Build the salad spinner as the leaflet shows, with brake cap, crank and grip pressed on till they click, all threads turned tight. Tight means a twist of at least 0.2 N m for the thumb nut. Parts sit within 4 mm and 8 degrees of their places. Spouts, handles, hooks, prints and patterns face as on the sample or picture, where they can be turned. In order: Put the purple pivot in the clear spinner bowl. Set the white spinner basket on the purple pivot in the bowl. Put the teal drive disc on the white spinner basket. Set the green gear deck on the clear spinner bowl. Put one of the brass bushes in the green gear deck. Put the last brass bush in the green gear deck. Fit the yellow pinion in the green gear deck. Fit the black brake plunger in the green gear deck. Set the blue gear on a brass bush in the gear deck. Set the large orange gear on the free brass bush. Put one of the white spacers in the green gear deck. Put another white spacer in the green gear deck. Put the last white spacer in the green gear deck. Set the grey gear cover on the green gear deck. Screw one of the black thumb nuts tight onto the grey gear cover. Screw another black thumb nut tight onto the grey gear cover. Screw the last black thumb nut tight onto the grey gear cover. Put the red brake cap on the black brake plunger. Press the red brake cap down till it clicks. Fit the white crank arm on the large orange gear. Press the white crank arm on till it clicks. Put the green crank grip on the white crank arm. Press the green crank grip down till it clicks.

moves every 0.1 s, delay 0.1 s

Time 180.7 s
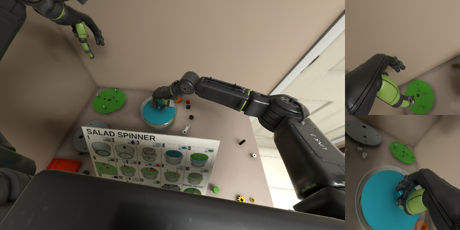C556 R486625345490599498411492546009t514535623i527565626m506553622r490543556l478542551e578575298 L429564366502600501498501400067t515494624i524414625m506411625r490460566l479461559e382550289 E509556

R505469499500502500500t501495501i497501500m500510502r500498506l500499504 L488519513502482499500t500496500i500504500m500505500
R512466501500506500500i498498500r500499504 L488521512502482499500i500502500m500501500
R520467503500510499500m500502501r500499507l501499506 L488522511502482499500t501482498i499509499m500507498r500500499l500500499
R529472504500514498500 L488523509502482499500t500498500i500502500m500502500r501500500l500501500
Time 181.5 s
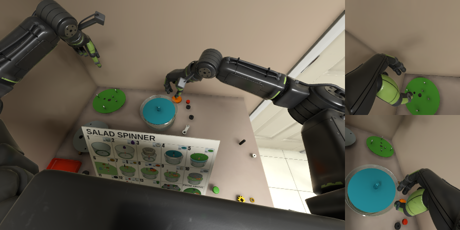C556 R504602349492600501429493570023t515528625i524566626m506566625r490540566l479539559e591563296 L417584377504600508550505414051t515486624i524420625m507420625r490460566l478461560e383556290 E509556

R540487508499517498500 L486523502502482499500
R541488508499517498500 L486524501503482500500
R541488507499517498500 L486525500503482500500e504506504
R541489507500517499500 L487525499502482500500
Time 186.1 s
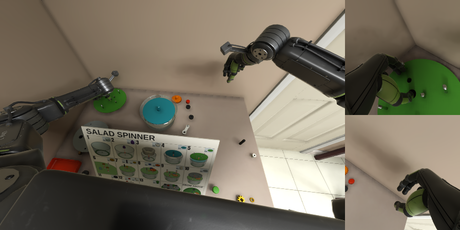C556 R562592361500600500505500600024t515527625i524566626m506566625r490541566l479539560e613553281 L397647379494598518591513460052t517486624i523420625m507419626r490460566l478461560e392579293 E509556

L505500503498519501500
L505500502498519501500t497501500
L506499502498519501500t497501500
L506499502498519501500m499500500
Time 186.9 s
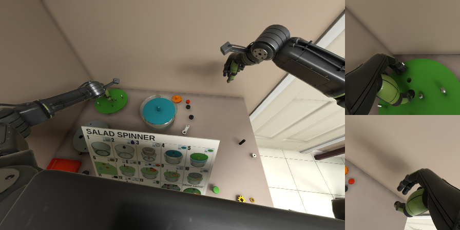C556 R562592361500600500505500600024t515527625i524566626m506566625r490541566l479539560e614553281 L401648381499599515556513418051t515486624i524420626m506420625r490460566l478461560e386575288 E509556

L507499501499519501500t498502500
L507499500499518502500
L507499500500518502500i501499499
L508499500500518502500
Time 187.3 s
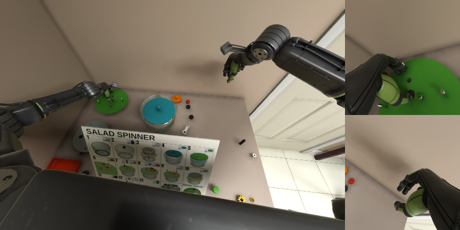C556 R562592361500600500505500600024t515527625i524566626m506566625r490541566l479539560e614553281 L404647382501599514531513406051t514486624i524420626m506420625r490460566l478461560e384572287 E509556

L508499499499518502500t499502500
L508499499499519502500
L508499498500519502500i500499500
L508499498500518502500
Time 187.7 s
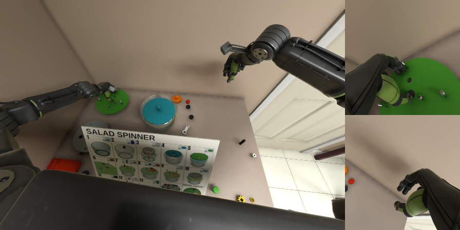C556 R562592361500600500505500600024t515527625i524566626m506566625r490541566l479539560e614553280 L408647382503599513504513401052t515486624i524420625m506420625r490460566l478461560e383570286 E509556

L508499497500518502500t499503500i500499500
L509499497500519502500
L508499497500519502500e504491509
L508499496501518502500
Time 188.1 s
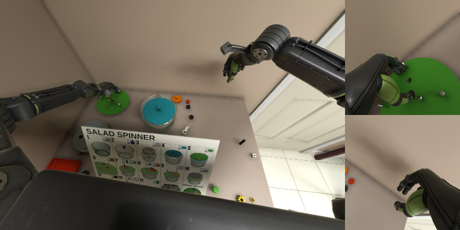C556 R562592361500600500505500600024t515527625i524566626m506566625r490541566l479539560e614553280 L411647381503599512477513403053t515487624i524420625m506420625r490460566l478461560e383567288 E509556

L507499496501518503500i500499501
L507500495501518502500t499501500
L508499495501519502500t499500500
L508499494501519502500
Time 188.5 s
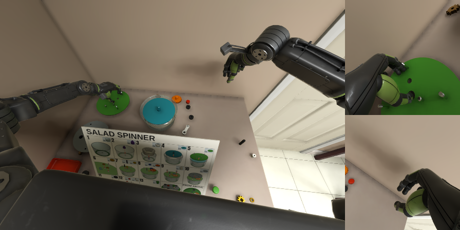C556 R562592361500600500505500600024t515527625i524566626m506566625r490541566l479539560e614553280 L413648380504599513453513413054t515488625i524418626m506419625r490460566l478461560e384568288 E509556

L508499494501519502500t500493499i500503499m500503499r500500499l501500499
L507499494501519502500t501486499i500507499m500507499r500500497l501500497
L507499494502519501500t501482498i499509499m500508499
L507499494502519501500t500489498r500500497l501500497
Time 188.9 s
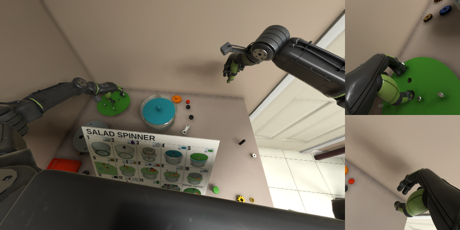C556 R562592361500600500505500600024t515527625i524566626m506566625r490541566l479539560e614553280 L416648378505599513431513429042t516481624i523422625m506424625r490460564l479461558e386573288 E509556

L506499494501519502500t500496500i500505500m500504500r500500497
L506500494501518502500r500500497l500500498
L506500493502518501500t500501500r500500497l500500498e509502510
L505500492502518501500i501502500m500501500r500499498l500499498e509502512
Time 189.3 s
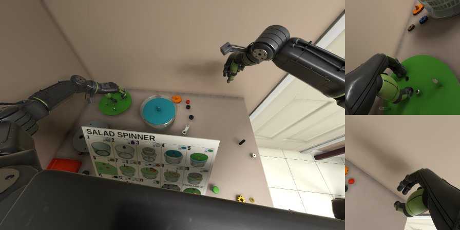C556 R562592361500600500505500600024t515527625i524566626m506566625r490541566l479539560e614553280 L419647376508599514414514451031t515475624i523428625m506429624r490460561l479461555e388576290 E509556

L504500493501518502500t500501500l500499499
L504501493501518502500t500509501i500493500m501491501r500499501l500499501
L503501493501516502500r500499502l500500502
L502501494501512501500t499508501r500500502l500501502
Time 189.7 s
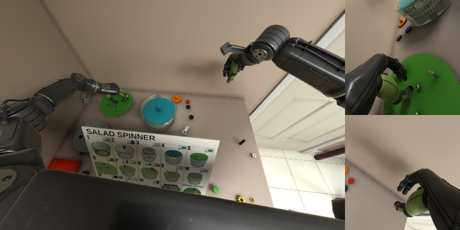C556 R562592361500600500505500600024t515527625i524566626m506566625r490541566l479539560e614553280 L420647374511598514404514475035t516477624i523425625m506428625r490459560l479460554e392577294 E509556

L501500496501507501500r500500502l500501502
Lt499509501i500499501
L501500499500501501500r499500502
Lm500494500l501500501
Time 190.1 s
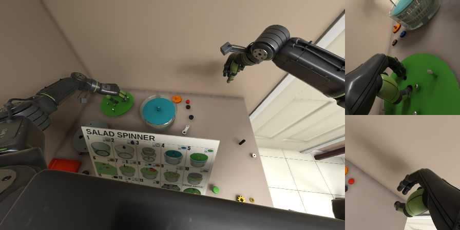C556 R562592361500600500505500600024t515527625i524566626m506566625r490541566l479539560e614553280 L421647373512598514402514484037t516476624i523421625m506426625r490459563l478461557e394577296 E509556

L500500499r500500501
L500500499500501502500
L499500498501502502500
L499500497502505502500l500500501
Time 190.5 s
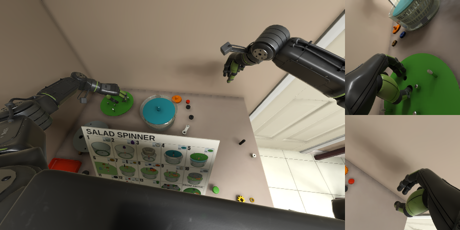C556 R562592361500600500505500600024t515527625i524566626m506566625r490541566l479539560e614553280 L421647373513598514402515486037t515476624i523422626m506426624r490459564l479461557e395577296 E509556

L498501496503509502500r500500501
L497501496504511502500
L496501495505512502500
L497501495505512502500
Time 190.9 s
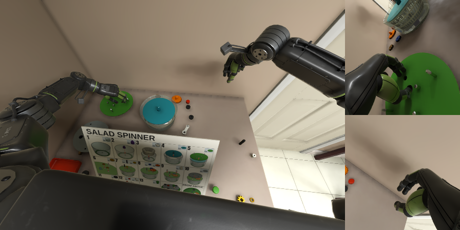C556 R562592361500600500505500600024t515527625i524566626m506566625r490541566l479539560e613553280 L420647372515597518401515499038t516476624i523421626m506426624r490459565l479461558e396578297 E509556

L498501496503509502500
L498501498502506502500
L498501498
hold
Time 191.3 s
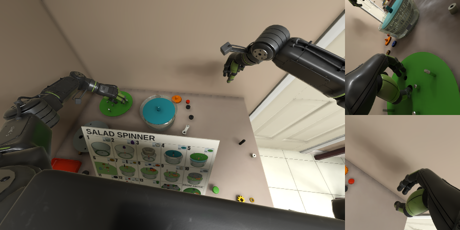C556 R562592361500600500505500600024t515527625i524566626m506566625r490541566l479539560e613553280 L420647371518596520402515512038t516476624i523421626m506426624r490459565l479461558e398578299 E509556

hold
hold
Lt500494500i500511499m500507500
Lt502477494i499520497m500515497r500500498l500500498
Lt503468489i499524495m500519495r500500497
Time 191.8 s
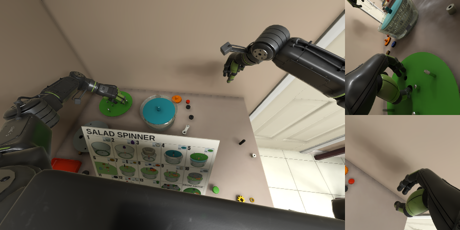C556 R562592361500600500505500600024t515527625i524566626m506566625r490541566l479539560e614553281 L419647371518596520402515512037t516477624i523422626m506427624r490459565l479461558e398578299 E509556

Lt502475490i499519495m500514495l501500498
L500501500t501490496i500507498m500504499r500500497l501499498
L499497500t498525508i501488503m500487505r500501503l500500502
L500493499i501485504r500500505l500501504
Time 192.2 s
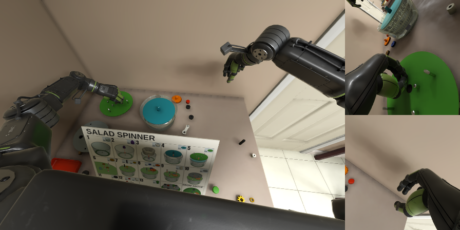C556 R562592361500600500505500600024t515527625i524566626m506566625r490541566l479539560e613553281 L419647371517597520402514512000t517450616i523442622m506444620r490459561l479460556e398578299 E509556

L500486499i501485504
L500479499i500497501
L500476499i500503500
L500478498i500504499
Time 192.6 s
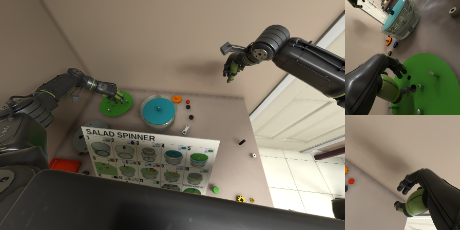C556 R562592361500600500505500600024t515527625i524566626m506566625r490541566l479539560e614553280 L419642371516597520402514512031t515475624i524427626m506431625r490460566l479461560e395576297 E509556

L501482499
L501487499e497492501
hold
hold
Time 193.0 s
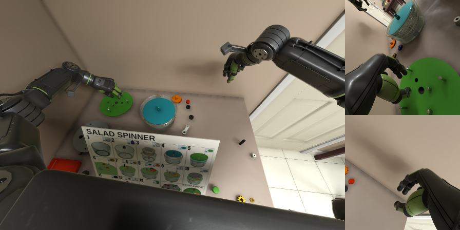C556 R562592361500600500505500600024t515527625i524566626m506566625r490541566l479539560e614553280 L419635371516597520402514512030t515476624i524431625m506431625r490460566l479461560e392572296 E509556

hold
hold
Lt500502501i500497501m500501500
Lt499511502i498487502m499512492
Lt499524501i496474501m499521475
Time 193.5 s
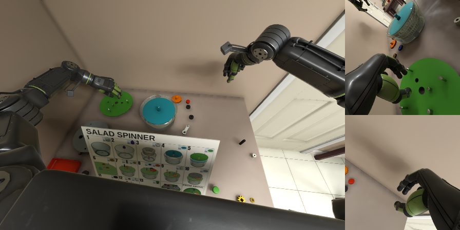C556 R562592361500600500505500600024t515527625i524566626m506566625r490541566l479539560e614553280 L419635371516597520402514512032t515477625i524428626m506432624r490460566l479461560e392572296 E509556

Lt500530499i495470498m500522458
Lt501525497i494479496m501511463
Li495490497m501503478
hold
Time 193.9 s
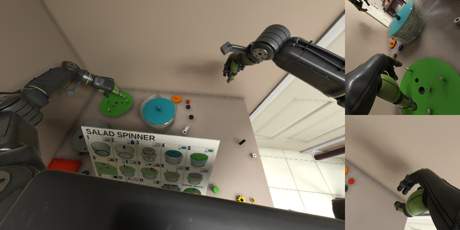C556 R562592361500600500505500600024t515527625i524566626m506566625r490541566l479539560e614553280 L419635371516597520402514512067t515509624i517397625m506456579r490460566l479461560e392572296 E509556

Lm500500497
hold
Rt500498500i499503501m500499499
Rt500488502i498514503m499489491
Rt500474501i497528501m499479474
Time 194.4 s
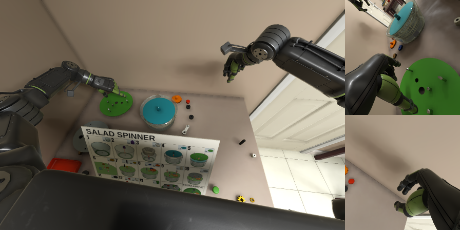C556 R562592361500600500505500600026t515526625i523569626m506564624r490541566l479539560e614553280 L419635371516597520402514512072t515512623i515395624m506456575r490460566l479461560e392572296 E509556

Rt500467498i495532497m500481460
Rt500473497i494524496m501493465
Ri495512497m501499479
hold
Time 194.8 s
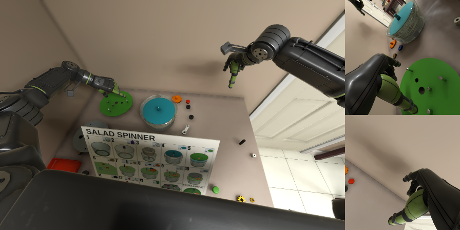C556 R562592361500600500505500600068t515491624i517605624m506544580r490541566l479539560e614553280 L419635371516597520402514512072t515512623i515395624m506456575r490460566l479461560e392572296 E509556

Rm500499496
Rt500504501i499498501 Lt500498501i500502501
Rt500516501i499486502 L502495499500499501500t500488501i500512501
Rt501516500i500489502 L505490500500496501500
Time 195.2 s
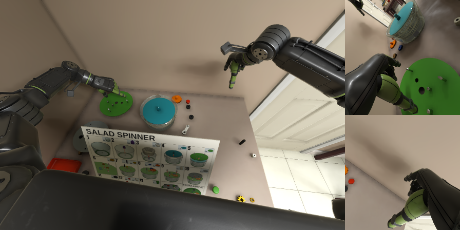C556 R562592361500600500505500600068t515491624i515604624m506543575r490541566l479539560e614553280 L419635371516597520402513512070t515511623i515397625m506456575r490460566l479461560e392572296 E509556

Rt500512496i500488498 L509483502499492501500t500487501i500512496
Rt500509490i500491491 L514476504499489501500i500512487
Rt501511484i500488485 L519472505499486501500t500497497i501513483
Rt501506490i501491485 L522472506498485501500t500494492i500505491
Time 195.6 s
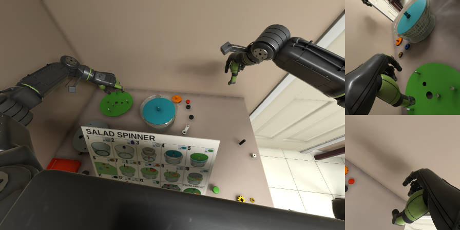C556 R562592361500600500505500600039t515510617i515585620m506543574r490541566l479539560e614553280 L423627373511597520401512499044t515496625i515417616m506456575r490460566l479461560e389569294 E509556

Rt500504492i500497492 L523475506498485501500t500489484i500503495
Rt499501499i500500501 L524477507498486500500t500490485
Rt500509498i501493500m500500498r500500498l500500499 L525479506498486500500t500491497i501507497m500500499r500500499l500500499
Rt500501500i501498499m500501500r500499500l500501500 L525480506498486500500t499505505i500500499m501500500r499500500l500499500
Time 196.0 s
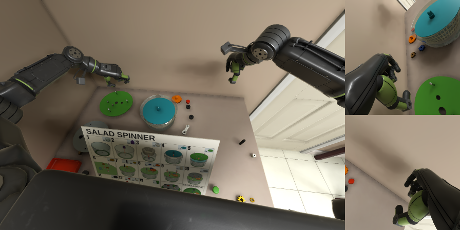C556 R562592361500600500505500600030t516516608i515579611m506543574r490541566l479539560e614553280 L433617376506598519403510477030t516484609i516423608m506456575r490460566l479461560e386564292 E509556

Rt500508498i501491496m500500498r500500498l500500499 L525482505499487500500t500500497e503489506
Rt500498499i500501498m500500499r499500500 L525483504499488500500
Rt500496499i499504499m500500501r500500501l500500501 L525484504498488500500m499500500
Rt500495500l500500501 L524485503498488500500m499500500
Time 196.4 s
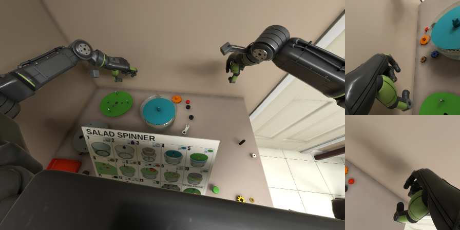C556 R562592361500600500505500600023t516520607i517573607m506544573r490540565l479539559e614553280 L443610378502598517409509459029t516484608i516423607m507456574r490460566l479460560e387560294 E509556

Rr500500501 L524486503499488500500l500501500
L524487502498488500500
L525489502498488500500
L525489502499488500500
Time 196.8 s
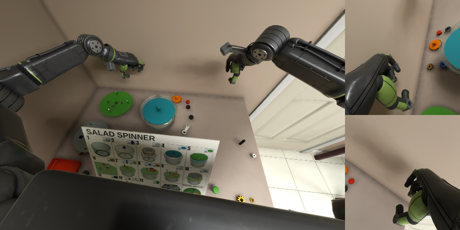C556 R562592361500600500505500600029t516517607i516578607m506544574r490540566l478539560e614553280 L453605380499599514418507443029t516483607i516422607m506456574r490460566l478461560e390557298 E509556

L525491501499488499500
L527492500498488499500e514494513
L527494499498488499500e516494514
L528495499498488499500e518495515
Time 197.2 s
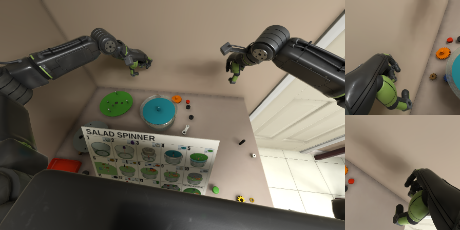C556 R562592361500600500505500600029t516517607i516578607m506544574r490540566l478539560e614553280 L464602381497599511430506429029t516483607i516422607m506456574r490460566l478461560e395555303 E509556

L529497498498487499500e519495515
L530498497498486499500e521498515
L532496497498486499500
L533498496498486499500
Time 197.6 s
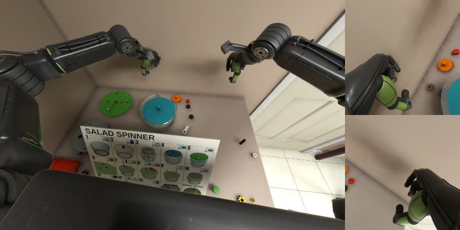C556 R562591361500600500505500600029t516517607i516578607m506544574r490540566l478539560e613553280 L477600380497600508445504417029t516483607i516422607m506456574r490460566l478461560e402552309 E509556

L534500494498485499500
L535501493498483498500
L536503492498483498500
L537505490499483498500
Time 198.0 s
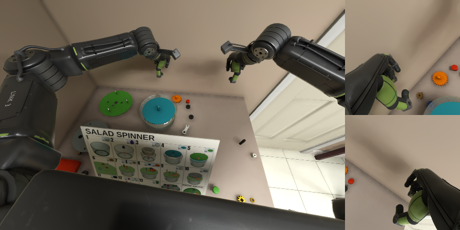C556 R562591361500600500505500600029t516517607i516578607m506544574r490540566l478539560e613553280 L492601378497600503466502406029t516483607i516422607m506456574r490460566l478461560e414552316 E509556

L535508490499483498500
L531511490498484498500e536503509
L523511491498487498500
L515507494500491499500
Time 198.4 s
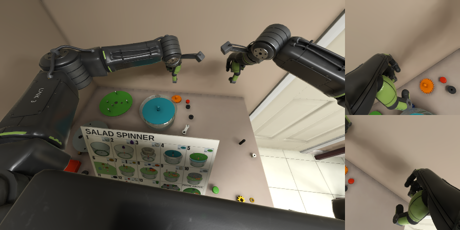C556 R562592361500600500505500600029t516517607i516578607m506544574r490540566l478539560e613553280 L506606374499600500489500401029t516483607i516422607m506456574r490460566l478461560e429555321 E509556

L507505496
L502501498500499500500
hold
hold
hold
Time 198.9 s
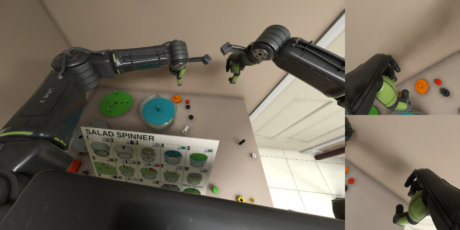C556 R562592360500600500505500600029t516517607i516578607m506544574r490540566l478539560e613553280 L509608373499600500495500400029t516483607i516422607m506456574r490460566l478461560e435556321 E509556

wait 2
R498499499 L497499500
hold
R498499499
hold
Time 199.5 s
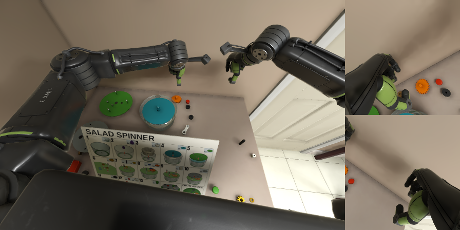C556 R562592361500600500505500600029t516517607i516578607m506544574r490540566l478539560e613553280 L509608373499600500495500400029t516483607i516422607m506456574r490460566l478461560e435556321 E509556

hold
B500500501
B500501508
B500502521
B499504535
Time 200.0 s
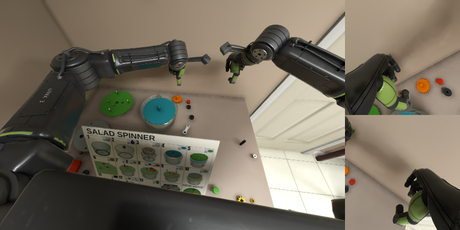C556 R562592361500600500505500600029t516517607i516578607m506544574r490540566l478539560e613553280 L508608373499600500495500400029t516483607i516422607m506456574r490460566l478461560e435556322 E509556

B499506547
B499507557
B498508566
B498508571
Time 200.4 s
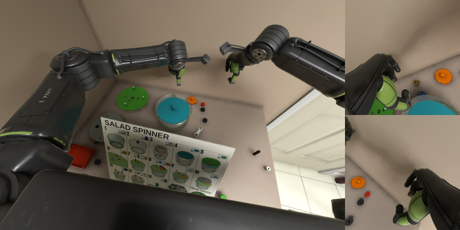C556 R561592361500600500505500600029t516517607i516578607m506544574r490540566l478539560e614553277 L508608373499600500495500400029t516483607i516422607m506456574r490460566l478461560e437556323 E509556

B498509574
B498509574
B498508572
B498507567
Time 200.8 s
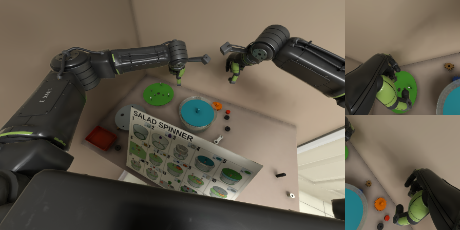C556 R562592360500600500505500600029t516517607i516578607m506544574r490540566l478539560e615553277 L509608373499600500495500400029t516483607i516422607m506456574r490460566l478461560e438556323 E509556

B498507560
B499506549
B499504537
B500503524
